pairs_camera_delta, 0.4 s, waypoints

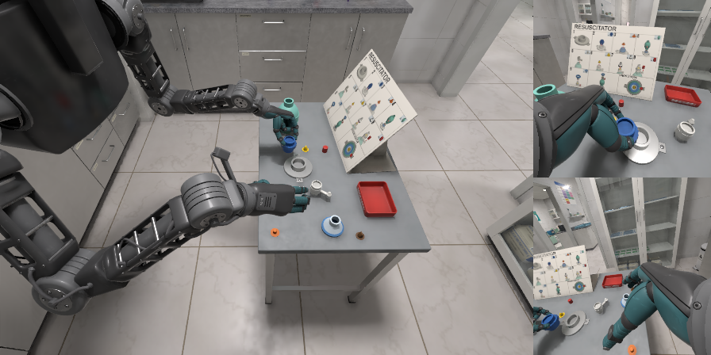R 32 26 611, 15 -8 99, 98 17 -13, 96, tips 15 -12 123, 21 106 124, 4 106 125, -13 107 122. L 82 -138 929, 31 89 34, -84 42 -35, 24, tips 16 -19 124, 14 -71 125, 6 -45 63, -10 -43 56. Base. Camera 748, 0 -63 -78

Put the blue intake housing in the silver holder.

R: position x=-1 y=+0 z=+0 rotation rx=+0.0 ry=-0.1 rz=+0.0 | L: position x=+36 y=+35 z=-14 rotation rx=+0.0 ry=+1.2 rz=+0.8 grip=-15 thumb thumb_x=+1 thumb_y=-21 thumb_z=-5 index index_x=+3 index_y=+21 index_z=-6 middle middle_x=+0 middle_y=+0 middle_z=+0 ring ring_x=+0 ring_y=+0 ring_z=+0 | base forward=+0 left=+0 turn_left=+0.0
